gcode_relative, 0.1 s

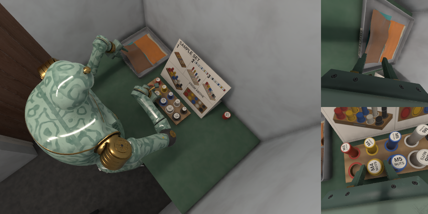R 444 -20 56, 57 -1 -82, -2 -100 1, 51. L 445 313 139, 52 -3 -85, 85 -8 52, 45. Base. Camera 149 -416 1164, 21 26 -94, 76 -66 -1

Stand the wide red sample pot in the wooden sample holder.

T1 G91 G1 X-0.1 Y-0.3 Z7.4
